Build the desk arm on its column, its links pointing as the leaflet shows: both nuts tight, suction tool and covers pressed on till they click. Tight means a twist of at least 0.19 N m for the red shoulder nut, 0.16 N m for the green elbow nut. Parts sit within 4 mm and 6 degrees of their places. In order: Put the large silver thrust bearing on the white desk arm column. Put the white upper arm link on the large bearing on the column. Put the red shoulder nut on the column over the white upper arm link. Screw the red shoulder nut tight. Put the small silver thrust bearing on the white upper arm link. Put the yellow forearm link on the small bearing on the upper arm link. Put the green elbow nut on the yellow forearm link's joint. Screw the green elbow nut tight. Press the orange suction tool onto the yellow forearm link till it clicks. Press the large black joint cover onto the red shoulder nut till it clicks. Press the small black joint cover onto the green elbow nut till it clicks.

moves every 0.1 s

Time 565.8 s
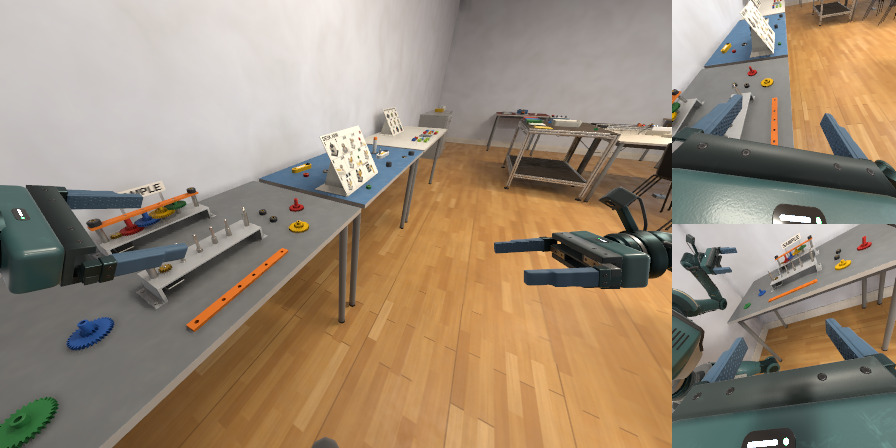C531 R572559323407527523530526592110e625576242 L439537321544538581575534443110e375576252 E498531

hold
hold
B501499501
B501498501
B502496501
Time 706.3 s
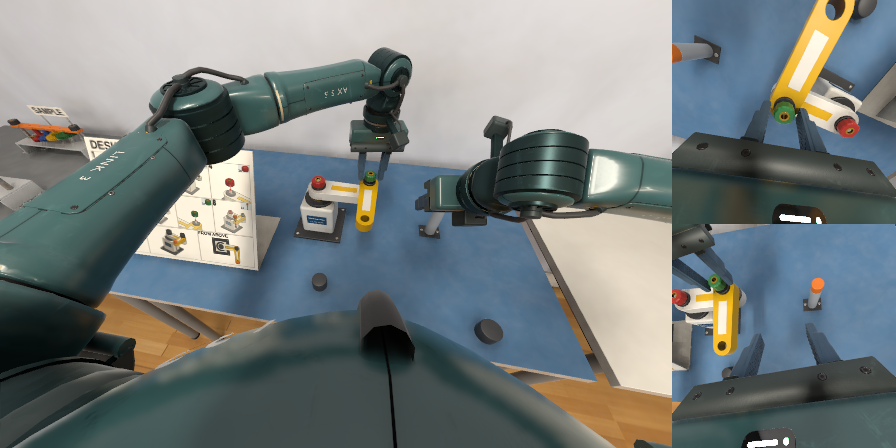C549 R549574328501580560600500498059e620533273 L523582362499600501400499498037e458530324 E509549

L500500500501446499500
L500500500501446499500
L499500500501446499500
L500500500501446500500
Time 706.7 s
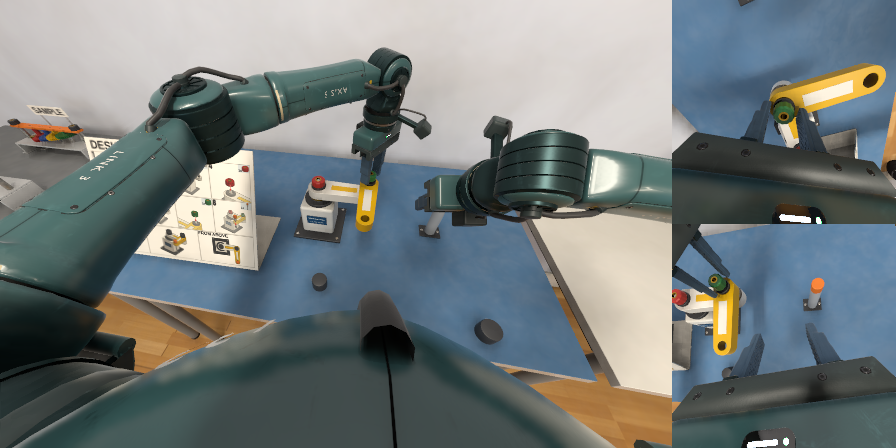C549 R549574328501580560600500498059e620533273 L523582362499600501441500420037e458530324 E509549

L500500501501446500500
L500500500501446499500
L500500500501446499500
L500500500501446500500
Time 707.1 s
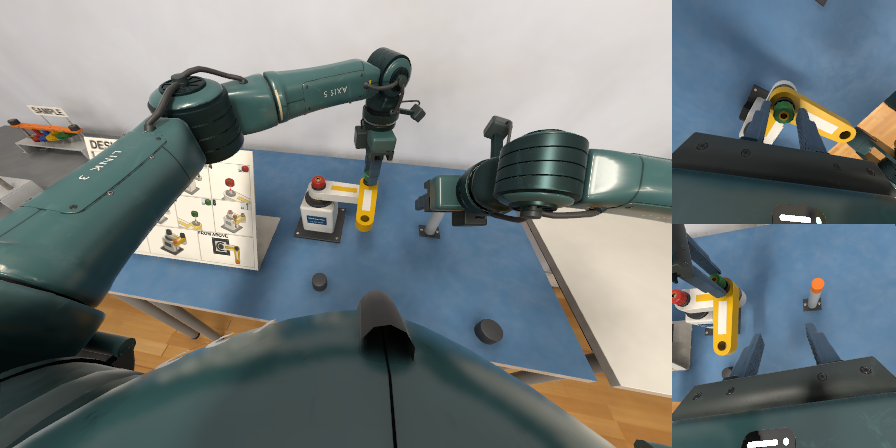C549 R549574328501580560600500498059e620533273 L522582362499600501518501402037e458530324 E509549

L500500500501446500500
L500500500501446499500
L500500500501446499500
L500500500501446500500
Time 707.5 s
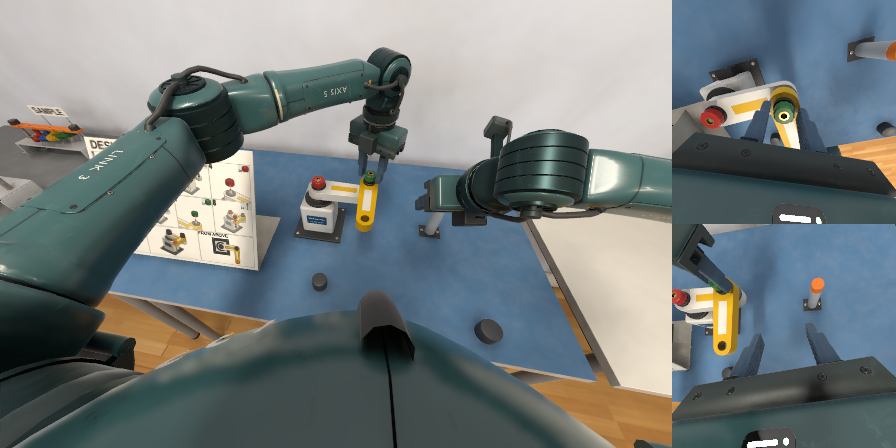C549 R549574328501580560600500498059e620533273 L523582362499600501584501446037e458530324 E509549

L500500500501446500500
L500500500501446500500
L500500500501446499500
L500500500501447499500
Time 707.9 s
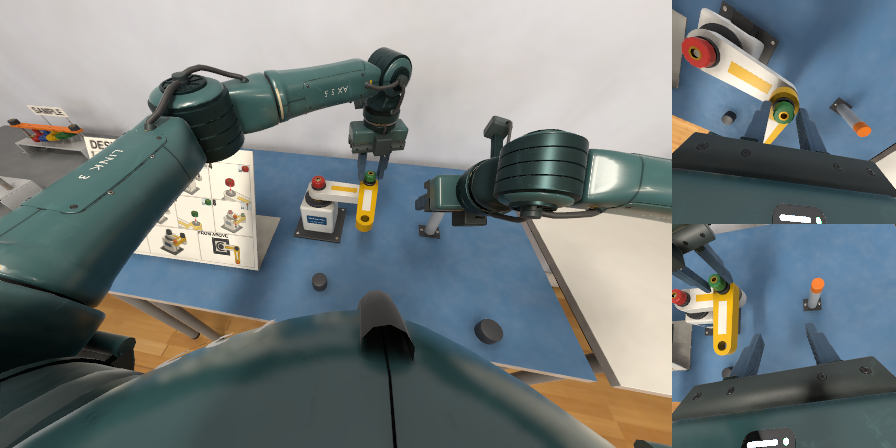C549 R549574328501580560600500498059e620533273 L523582362499600501597501524037e458530324 E509549

L500500500501447500500e502497500
L500500500501446500500
L500500500501446500500
L499501500500446499500
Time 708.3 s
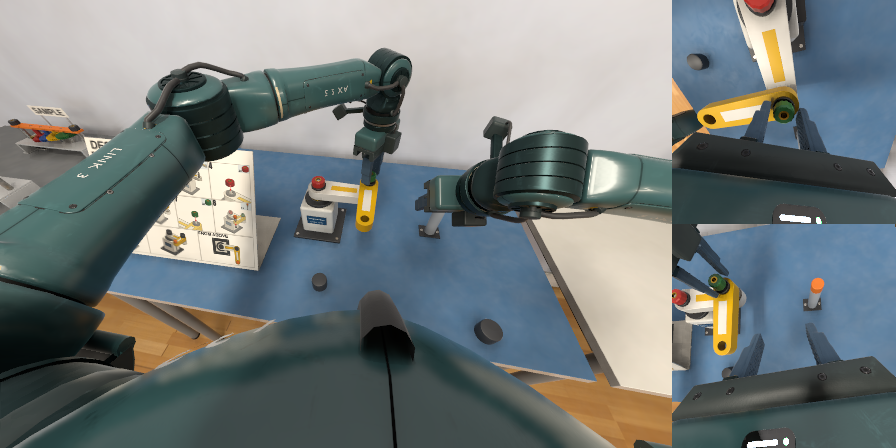C549 R549575328501580560600500498059e620533273 L523582362498600501550500587037e458529324 E509549

L500500500501446499500
L500500500501450500500
L500500500500468500500
L500500500
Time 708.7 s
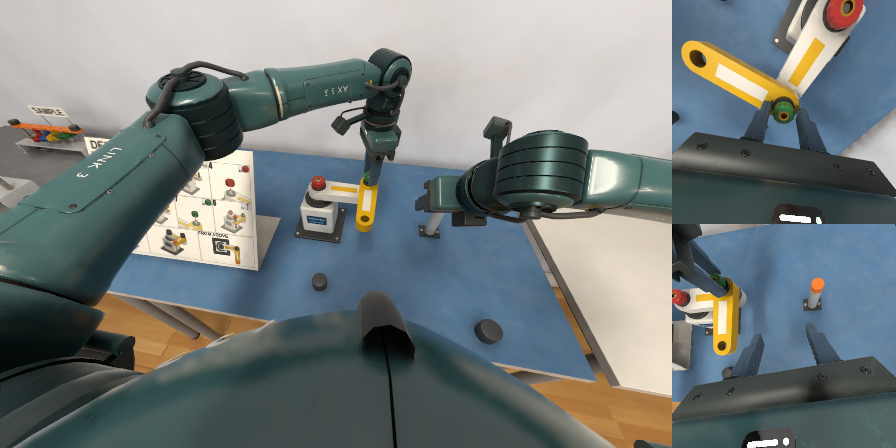C549 R549575328501580560600500498059e620533273 L523582362499600500485499599037e458529324 E509549

hold
hold
L500500500500501500463
L500500500500506500500
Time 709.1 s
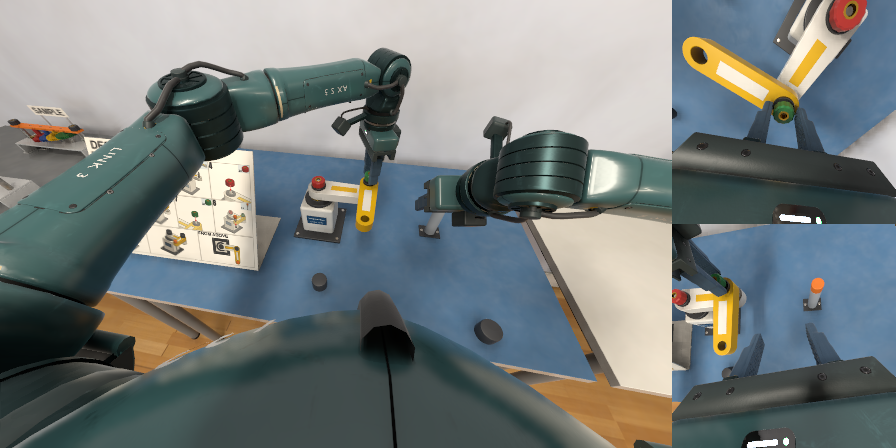C549 R549575328501580560600500498059e620533273 L523582362499600500485500599028e458529324 E509549

L500500500500524500500
L500500500499543500500
L500500500499552501500
L500500500499554501500
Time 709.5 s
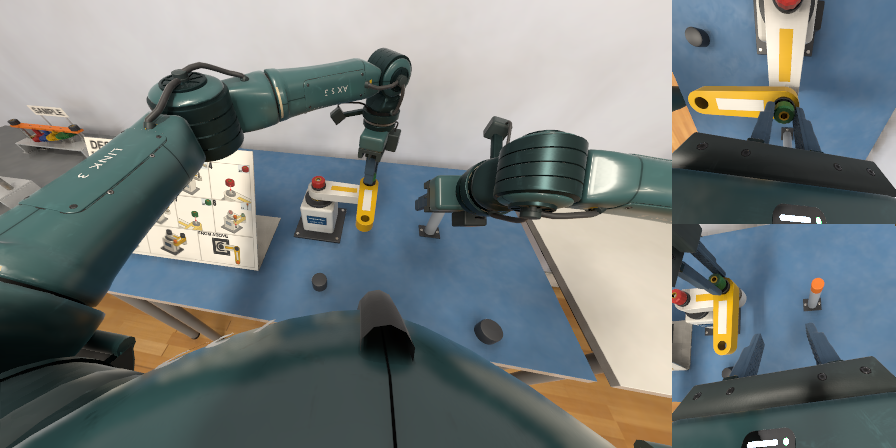C549 R549575328501580560600500498059e620533273 L523582362499600500537500593027e458529324 E509549

L500500500499555500500
L500500500499554500500
L500500500499554501500
L500500500499554501500
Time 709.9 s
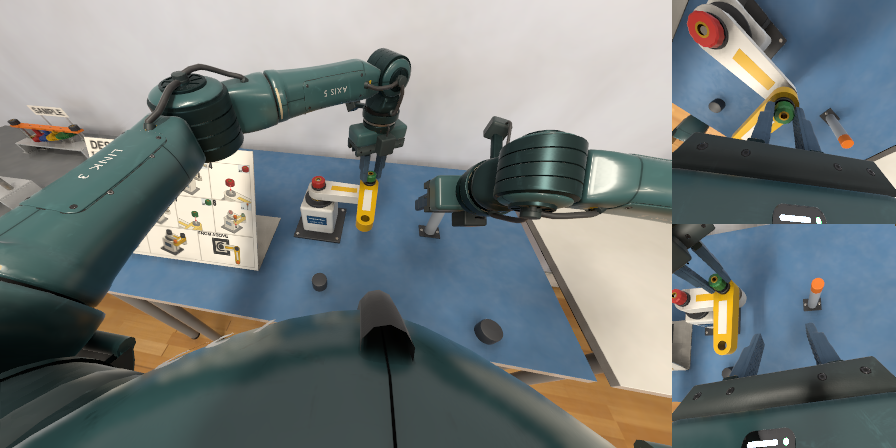C549 R549574328501580560600500498059e620533273 L523582362499600500597501526027e458529324 E509549

L500500500499554501500
L500500500499554501500
L500500500499554501500
L500500500499554501500
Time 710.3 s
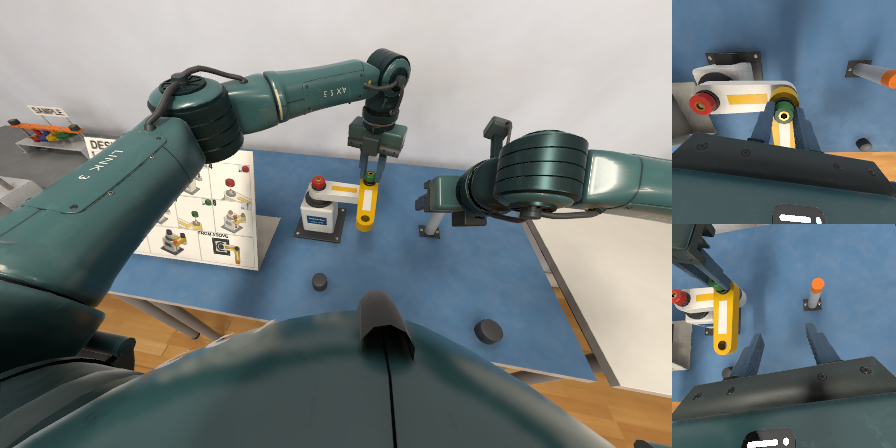C549 R549575328501580560600500498059e620533273 L523582362500600500585500448027e458530324 E509549

L500500500499554501500
L500500500500554501500
L500500500500554501500
L500500500500554501500
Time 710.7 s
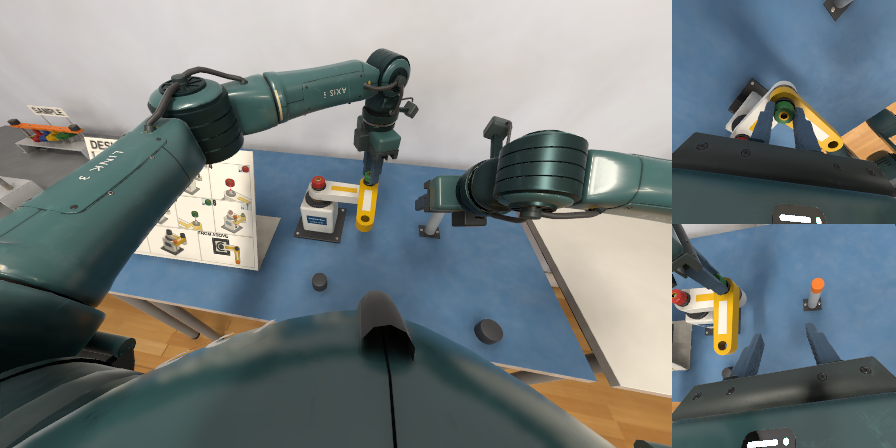C549 R549575328501580560600500498059e620533273 L523582362500600500530500405027e458530324 E509549

L500500500500554501500
L500500500500554501500
L500500500500554501500
L500500500499554501500
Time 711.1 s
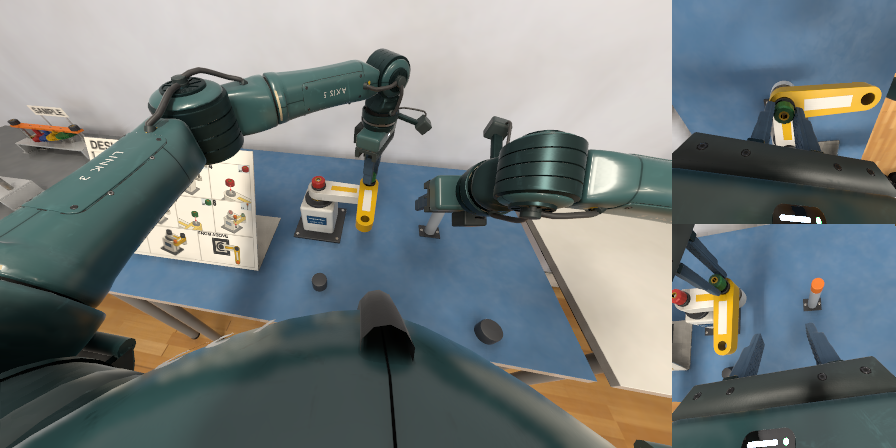C549 R549575328501580560600500498059e620533273 L523582362499600500443500418027e458530324 E509549

L500500500499553501500
L500500500500553501500
L500500500500554501500
L500500500499555501500
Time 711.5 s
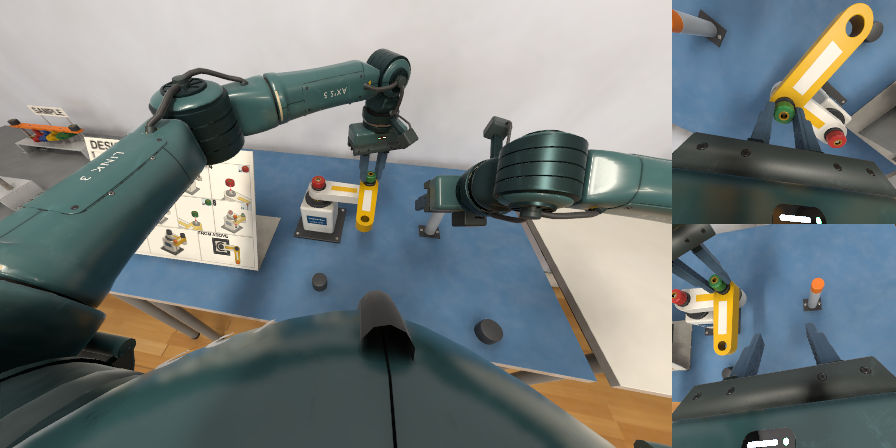C549 R549575328501580560600500498059e620533273 L523582362499600500401499485027e458531324 E509549

L500500500499554501500
L500500500500553501500
L500500500500554501500
L500500500499551501500
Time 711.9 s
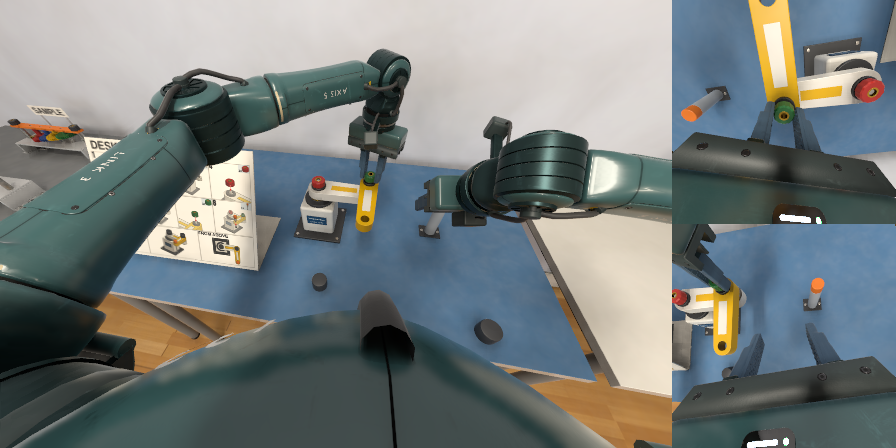C549 R549575328501580560600500498059e620533273 L523582362499600500421499561027e458531324 E509549

L500500500500532501500
hold
hold
hold
L500500500500499500514
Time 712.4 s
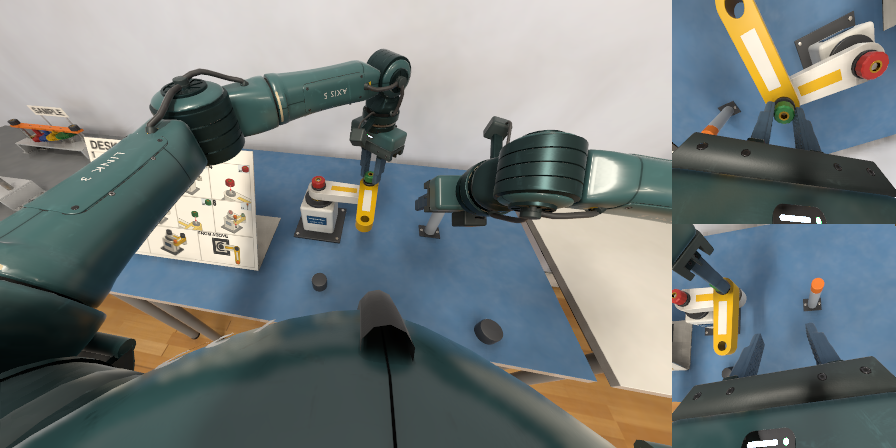C549 R549575328501580560600500498059e620533273 L523582362499600500433499574027e458531324 E509549

L500500500500494500510
L500500500501476501500
L500500500501457501500
L500500500501448500500
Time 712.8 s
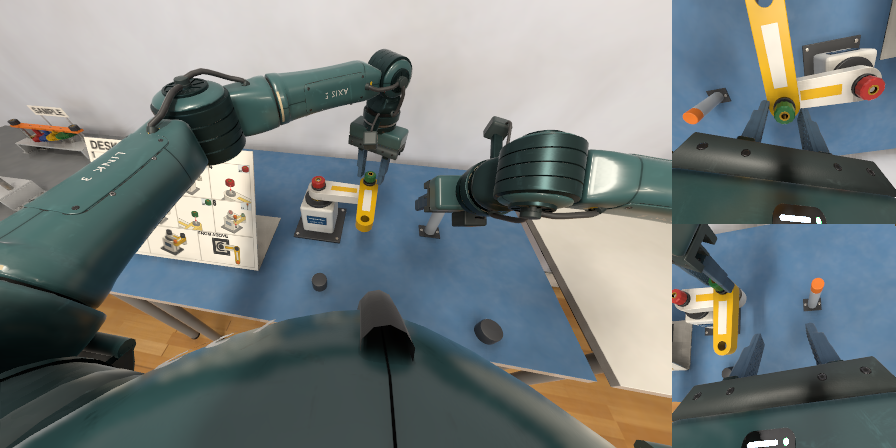C549 R549575328501580560600500498059e620533273 L523582362498600500412498547041e458531324 E509549

L500500500501446499500
L500500500501446499500
L500500501501447500500
L500500501501446500500
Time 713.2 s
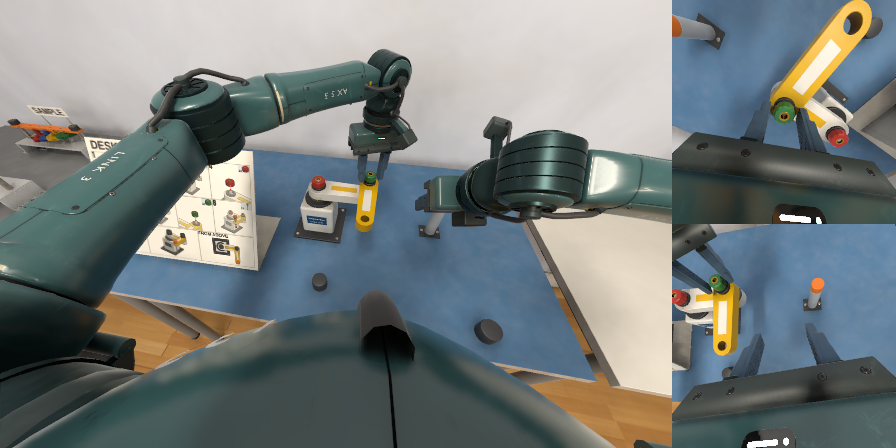C549 R549575328501580560600500498059e620533273 L523582362499600500405499468037e459531324 E509549

L500500500501446500500
L499500500501446499500
L500500500501446499500
L500500500501446500500
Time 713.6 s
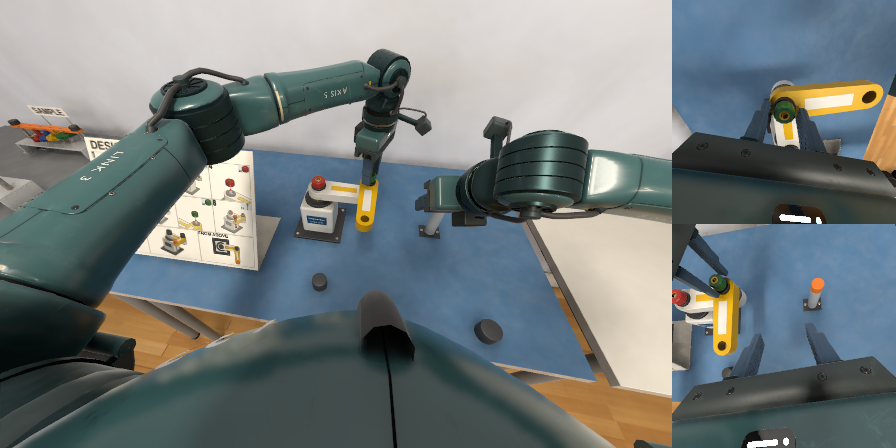C549 R549575328501580560600500498059e620533273 L522582362499600500458500409037e458530324 E509549

L500500499501447500500
L500500500501446500500
L500500500501446500500
L500500500501447500500
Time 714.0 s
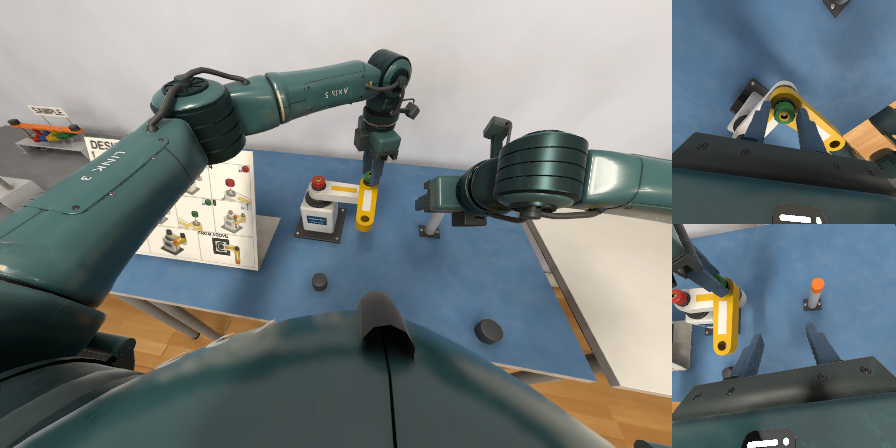C549 R549575328501580560600500498059e620533273 L523582362498600500537501407037e459530324 E509549

L500500500501446499500
L500500500502446499500
L500500500501446500500
L500500500501446500500
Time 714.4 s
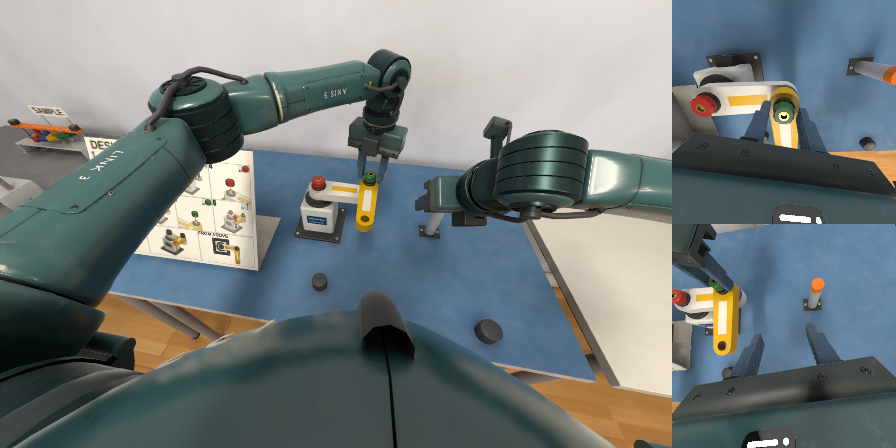C549 R549575328501580560600500498059e620533273 L523582362499600500593501463037e458530324 E509549

L500500500501446500500
L500500500501446500500
L500500500501446499500
L500500500501446499500
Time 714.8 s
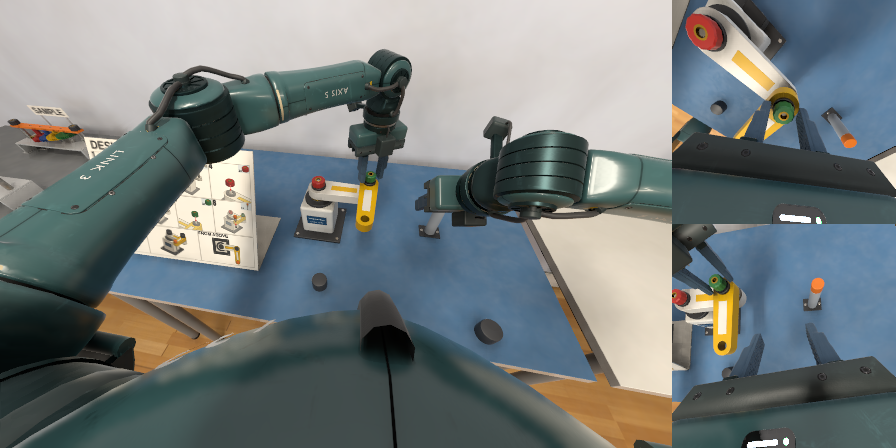C549 R549575328501580560600500498059e620533273 L523582362499600501594501533037e458530324 E509549

L500500500501446500500
L500500500501447500500
L500500500501446500500e500495499
L500500500501446499500
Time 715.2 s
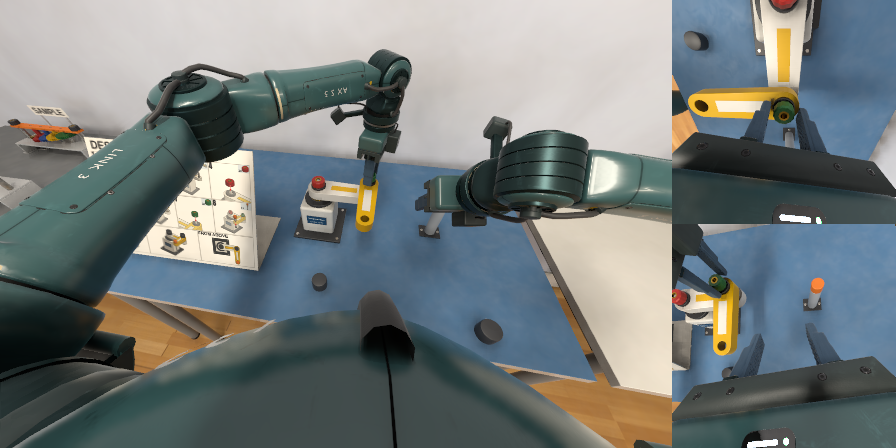C549 R549574328501580560600500498059e620533273 L522582362498600501531500595037e458529324 E509549

L500500500501450499500
L500499500500469500500
L500500500500489500500
L500500500
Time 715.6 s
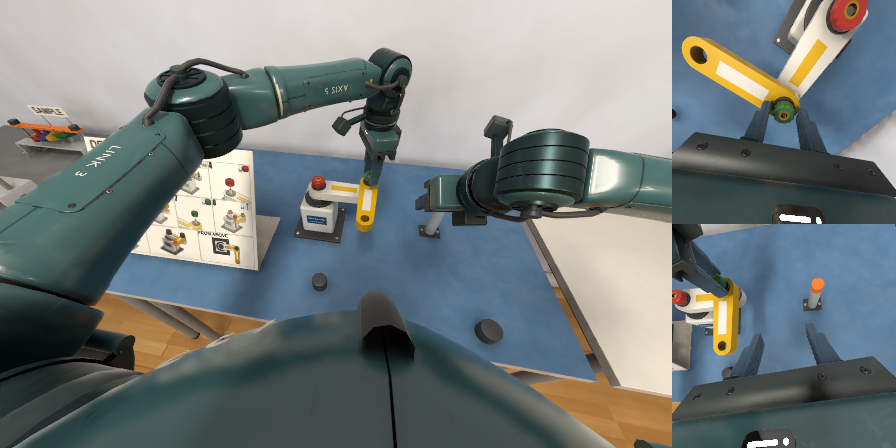C549 R549574328501580560600500498059e620533273 L523582362499600501483499599037e458528324 E509549

hold
hold
hold
L500500500500501500463
L500500500500506500500
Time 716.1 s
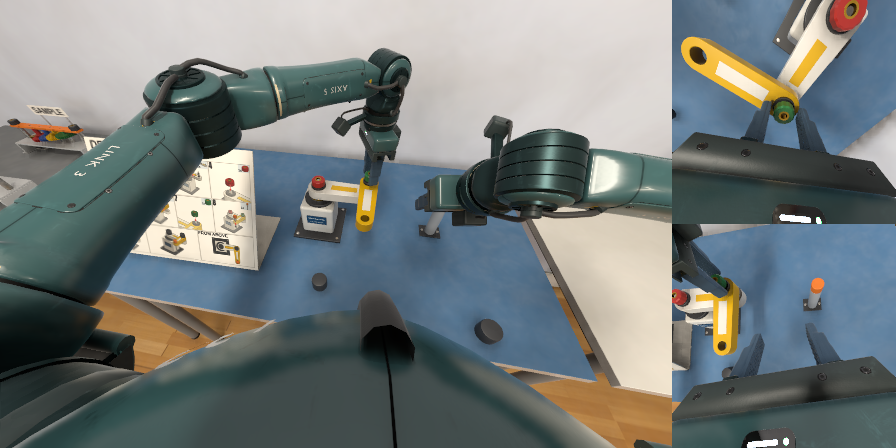C549 R549574328501580560600500498059e620533273 L523582362499600501485499599031e458528324 E509549

L500500500499524500500
L500500500499543501500
L500500500499552501500
L500500500499554500500
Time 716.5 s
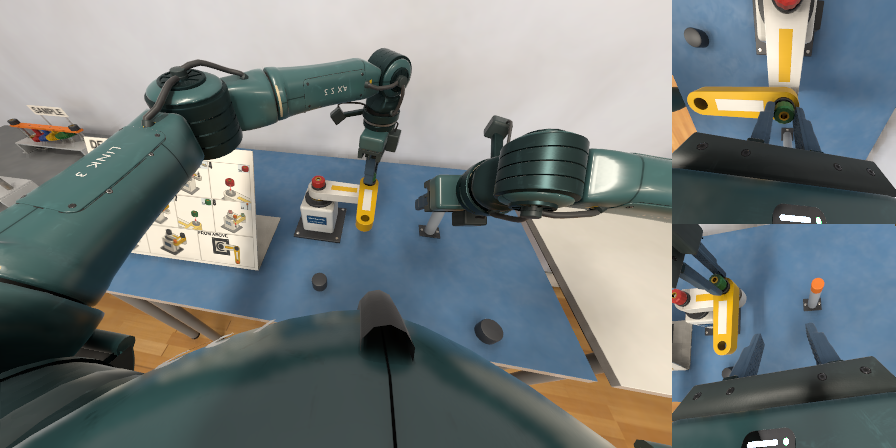C549 R549574328501580560600500498059e620533273 L523582362499600501547500588027e458528324 E509549

L500500500499554500500
L500500500499554501500
L500500500499554501500
L500500500499554501500
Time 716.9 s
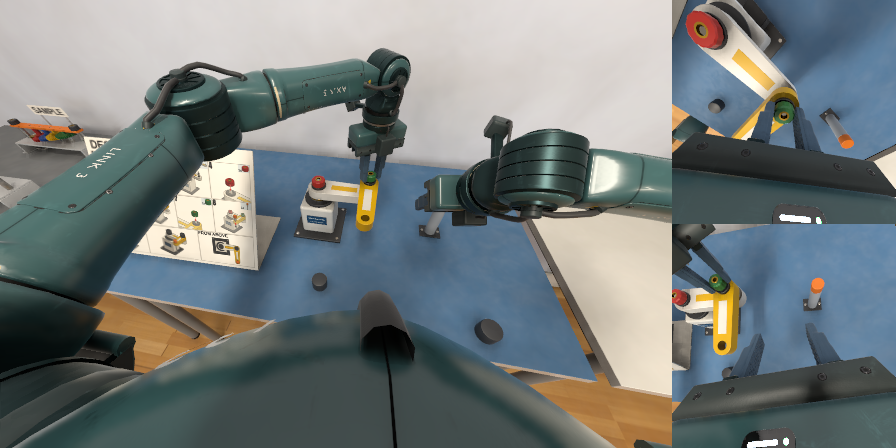C549 R549574328501580560600500498059e620533273 L523582362500600501596500526027e458529324 E509549

L500500499499554501500
L500500499499554502500
L500500500499554502500
L500500500499554501500
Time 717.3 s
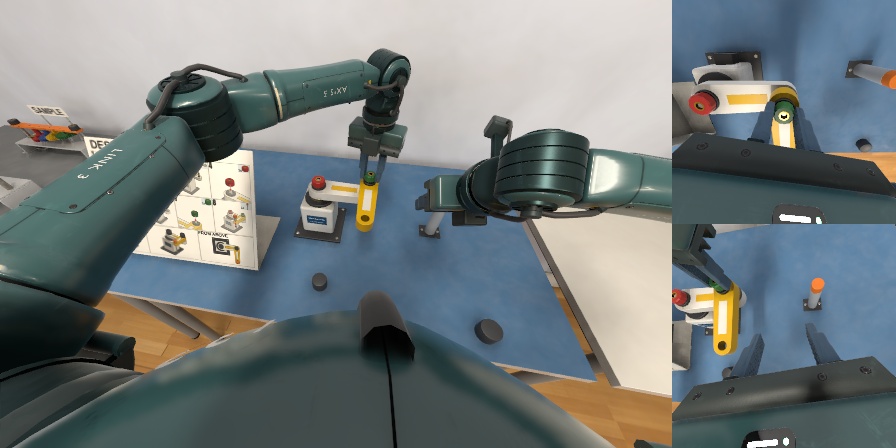C549 R549574328501580560600500498059e620533273 L523582362499600500590501457027e458529324 E509549

L500500500499554501500
L500500500499554501500
L500500500500554501500
L500500500500554501500
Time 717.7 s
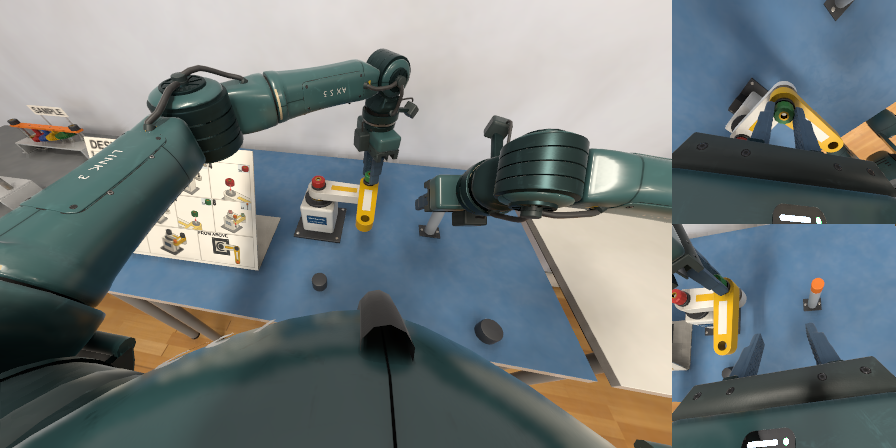C549 R549574328501580560600500498059e620533273 L523582362500600500521500402027e458530324 E509549

L500500500499554501500
L500500500500554501500
L500500500500554501500
L500500500499554501500
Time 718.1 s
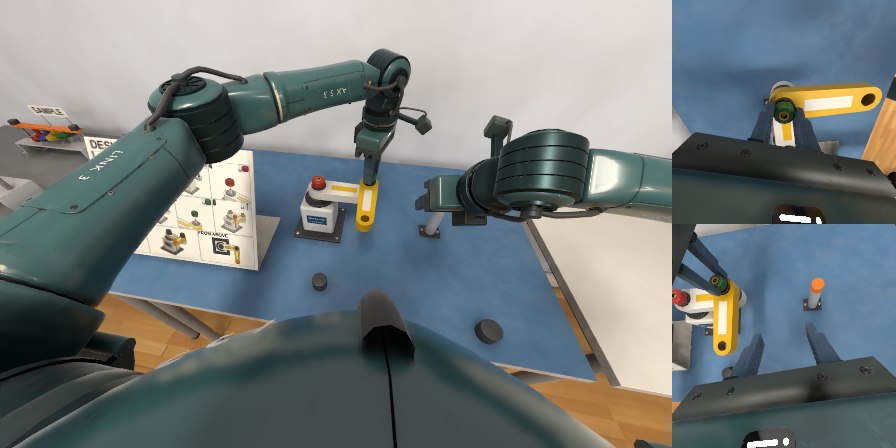C549 R549574328501580560600500498059e620533273 L523582362499600500443500418027e458530324 E509549

L500500500499554501500
L500500500500554501500
L500500500500554501500
L500500500499554501500
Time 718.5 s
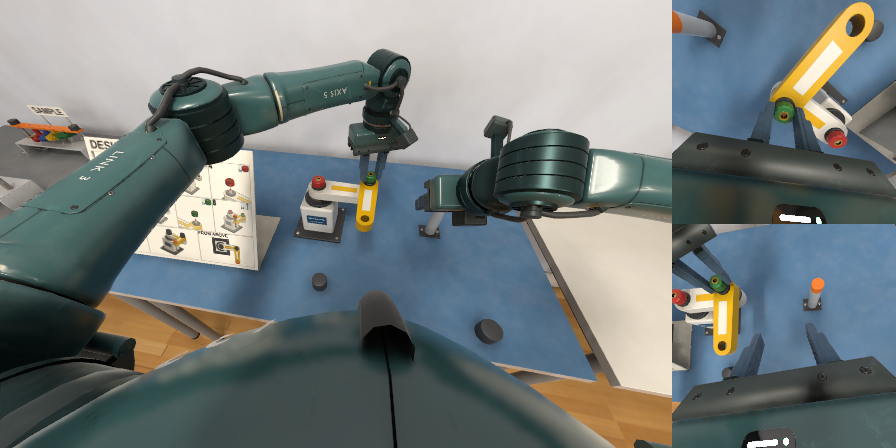C549 R549574328501580560600500498059e620533273 L523582362499600500401499485027e458530324 E509549

L500500500499554501500
L500500500499554501500
L500500500499554501500
L500500500500551501500
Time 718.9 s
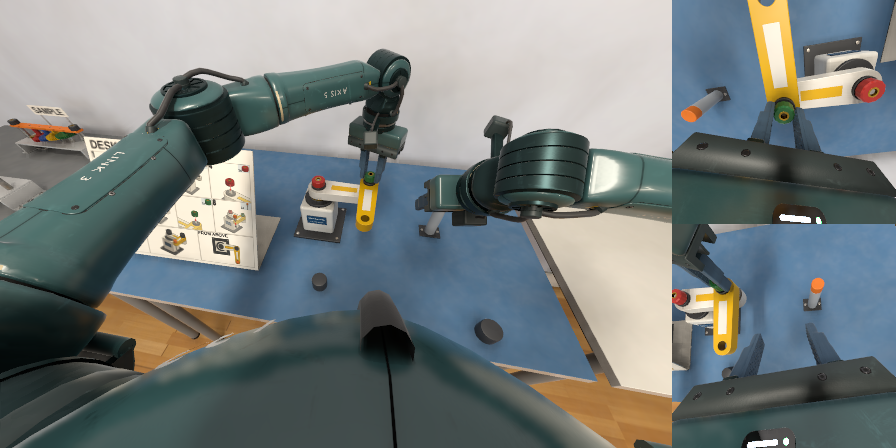C549 R549574328501580560600500498059e620533273 L523582362499600500421499561027e458531324 E509549

L500500500500532501500
hold
hold
hold
L500500500500499501514
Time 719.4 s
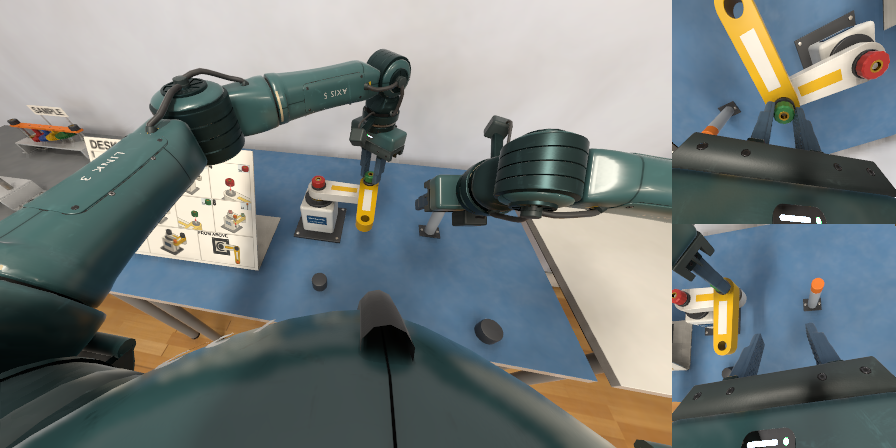C549 R549574328501580560600500498059e620533273 L523582362499600500434499575027e458531324 E509549

L500500500500494500510
L500500500501476500500
L500500500501457500500
L500500500501448500500
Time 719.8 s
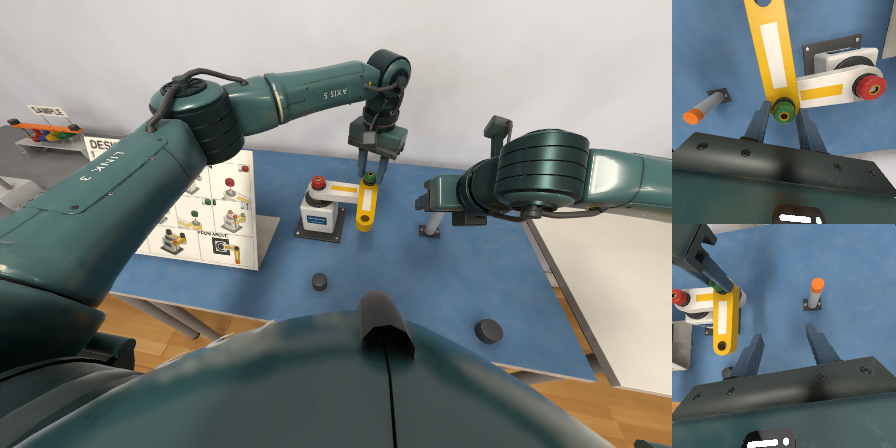C549 R549574328501580560600500498059e620533273 L523582362499600500412499547037e458531324 E509549

L500500500501446500500
L500500500501446500500
L500500500501446500500
L500500500501446500500
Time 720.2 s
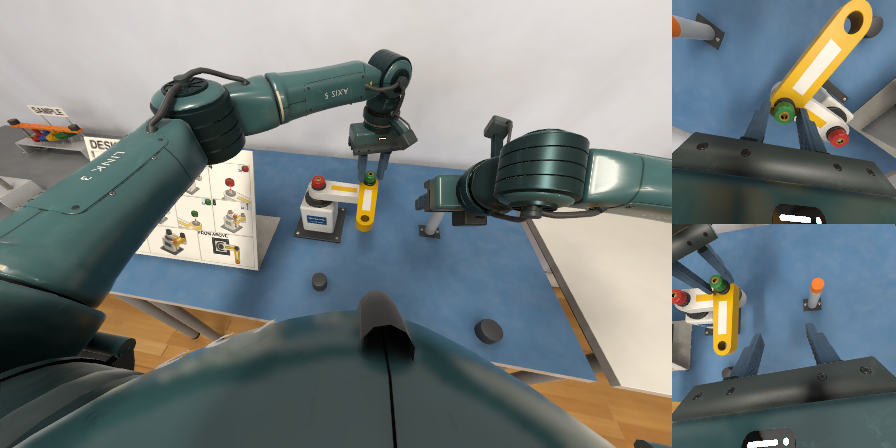C549 R549574328501580560600500498059e620533273 L523582362499600501402499479037e458530324 E509549

L500500500501446499500
L499500500501446499500
L499500500501445499500
L500500500501446500500
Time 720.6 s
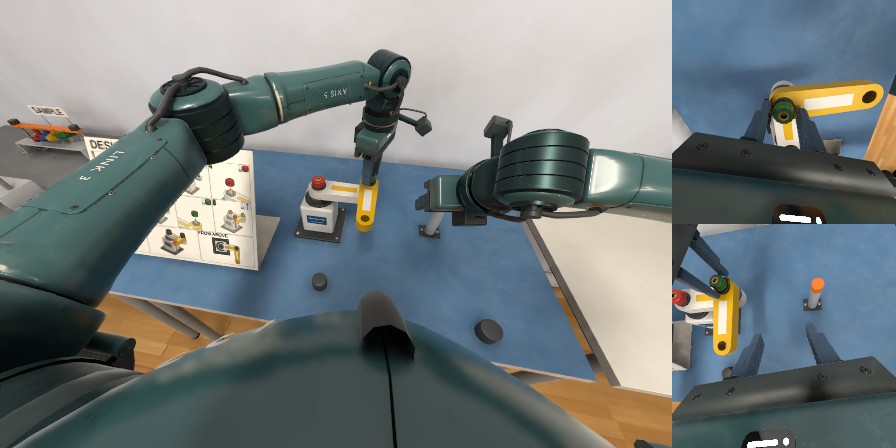C549 R549574328501580560600500498059e620533273 L522582362499600501458500409037e458530324 E509549

L500500500501446500500
L500500500501446500500
L500500500501446499500
L500500500501446499500
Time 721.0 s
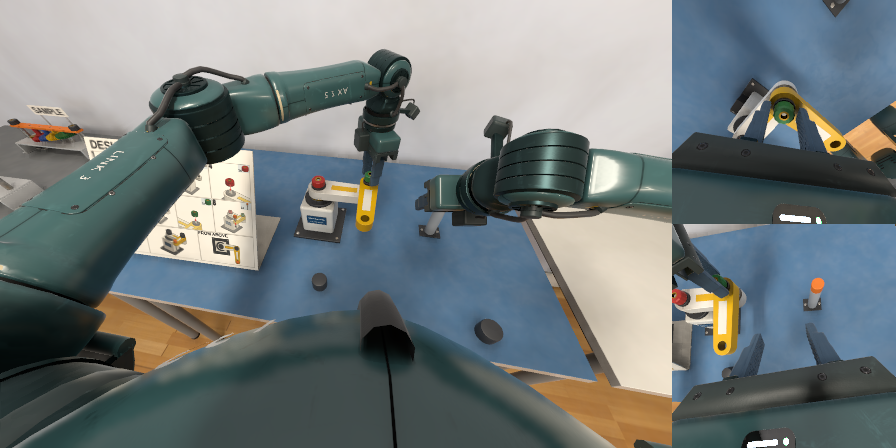C549 R549574328501580560600500498059e620533273 L522582362498600500527501404037e458530324 E509549

L500500500501446500500
L500500500501446500500
L501500500501446500500
L500500500501446500500
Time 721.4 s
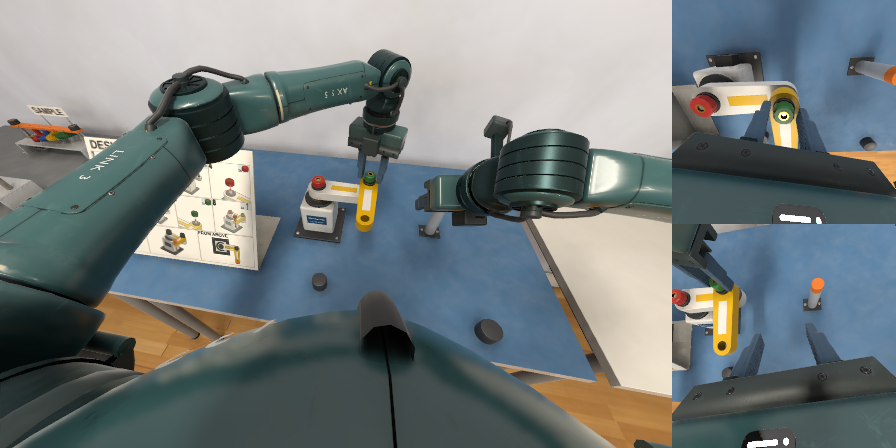C549 R549574328501580560600500498059e620533273 L522582362499600500589501454037e458530324 E509549

L500500500501446500500
L500500500501446499500
L500500500501446499500
L500500500501446500500
